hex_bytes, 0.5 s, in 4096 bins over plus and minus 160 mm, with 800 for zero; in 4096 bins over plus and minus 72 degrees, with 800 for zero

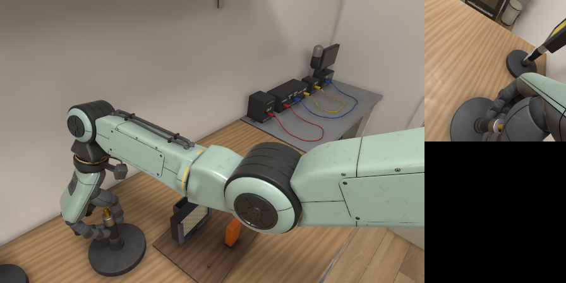R -226 529 391, 32 93 19, -78 37 -51, 21, tips 20 35 148, 31 72 150, 8 77 150, -13 51 68. Base. Camera 641, 2 59 81, 100 -3 0

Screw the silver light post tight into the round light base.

7E37F68067FE9D7C6BF29800800800800800800800800800800800800800800800
